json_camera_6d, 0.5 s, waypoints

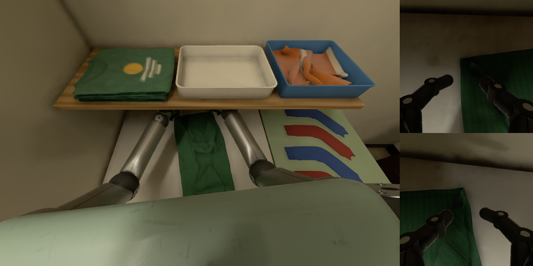R 88 -151 872, -4 3 100, 98 -18 5, 34, tips 0 -27 145, 23 102 129, 0 25 146, -23 102 129. L -157 -115 857, -5 2 100, 100 5 5, 34, tips 0 27 145, 23 -102 129, 0 -25 146, -23 -102 129. Base. Head -6 59. Camera 1511, 0 -52 -86
{"right": {"position": [0.088, -0.151, 0.872], "rotation": [-0.185, -0.983, 0.018, 0.982, -0.184, 0.046], "gripper": 0.034, "thumb": [0.000, -0.027, 0.145], "index": [0.023, 0.102, 0.129], "middle": [0.000, 0.025, 0.146], "ring": [-0.023, 0.102, 0.129]}, "left": {"position": [-0.157, -0.115, 0.857], "rotation": [0.044, -0.999, 0.026, 0.998, 0.046, 0.054], "gripper": 0.034, "thumb": [0.000, 0.027, 0.145], "index": [0.023, -0.102, 0.129], "middle": [0.000, -0.025, 0.146], "ring": [-0.023, -0.102, 0.129]}, "base": [0.000, 0.000, 0.000], "head": [-0.110, 1.026]}

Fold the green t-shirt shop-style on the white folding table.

{"right": {"position": [0.082, -0.089, 0.809], "rotation": [-0.198, -0.980, -0.020, 0.976, -0.199, 0.087], "gripper": 0.034, "thumb": [0.000, -0.027, 0.145], "index": [0.023, 0.102, 0.129], "middle": [0.000, 0.025, 0.146], "ring": [-0.023, 0.102, 0.129]}, "left": {"position": [-0.120, -0.077, 0.804], "rotation": [0.042, -0.999, -0.013, 0.999, 0.042, 0.017], "gripper": 0.034, "thumb": [0.000, 0.026, 0.145], "index": [0.023, -0.102, 0.129], "middle": [0.000, -0.025, 0.146], "ring": [-0.023, -0.102, 0.129]}, "base": [0.000, 0.000, 0.000], "head": [-0.110, 1.026]}
